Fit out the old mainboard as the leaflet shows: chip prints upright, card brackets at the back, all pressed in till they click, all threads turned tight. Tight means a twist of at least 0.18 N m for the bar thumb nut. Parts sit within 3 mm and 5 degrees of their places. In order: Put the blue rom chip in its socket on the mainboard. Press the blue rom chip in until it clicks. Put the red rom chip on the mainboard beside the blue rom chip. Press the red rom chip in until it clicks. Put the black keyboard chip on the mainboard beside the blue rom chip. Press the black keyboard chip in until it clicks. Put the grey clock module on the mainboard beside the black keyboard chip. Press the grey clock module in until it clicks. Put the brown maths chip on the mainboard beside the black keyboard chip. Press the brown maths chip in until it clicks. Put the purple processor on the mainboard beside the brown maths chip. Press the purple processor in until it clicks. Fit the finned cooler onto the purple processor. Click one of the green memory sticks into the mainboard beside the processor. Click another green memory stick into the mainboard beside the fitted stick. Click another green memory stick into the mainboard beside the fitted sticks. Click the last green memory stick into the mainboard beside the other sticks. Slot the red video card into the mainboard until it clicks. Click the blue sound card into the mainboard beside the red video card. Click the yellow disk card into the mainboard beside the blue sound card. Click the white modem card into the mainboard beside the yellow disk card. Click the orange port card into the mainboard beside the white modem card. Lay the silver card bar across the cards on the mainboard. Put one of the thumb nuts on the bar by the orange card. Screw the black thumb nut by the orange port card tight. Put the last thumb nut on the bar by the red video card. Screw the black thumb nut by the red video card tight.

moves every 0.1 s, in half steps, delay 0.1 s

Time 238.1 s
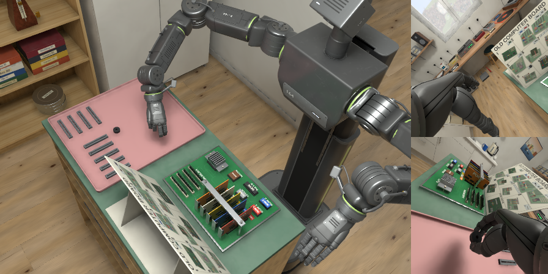C551 R476778478500600501532501405019t512524605i520556605m505555605r491535550l482534546e498711559 L571716351500600500579500561081t513510603i518411604m503410605r489410602l476412586e662692378

R596472367500436500500e463492373
R596472367499438498500e469490362
R596472367499442498500
R595470366499446498500
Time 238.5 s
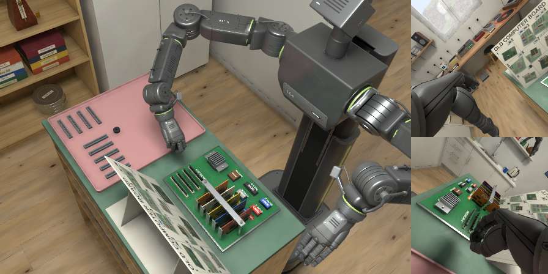C551 R491774457499600502563502422019t512524605i520556605m505555605r491535550l482534546e492710539 L571716351500600500579500561081t513510603i518411604m503410605r489410602l476412586e662692378

R595470369500452500500
R592474374500458500500e511496358
R579482393500468500500e517496376
R564490415498478501500
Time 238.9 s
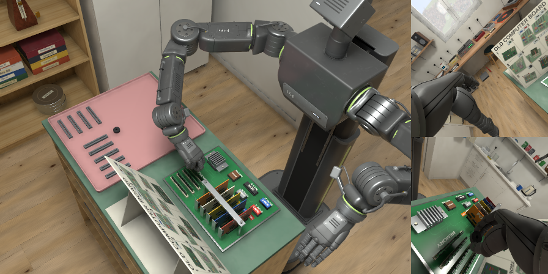C551 R505770437499600502581502441019t512524605i520556605m505555605r491535550l482534546e493710517 L571716351500600500579500561081t513510603i518411604m503410605r489410602l476412586e662692378

R540496446
hold
R509500492
R503498500499500498500
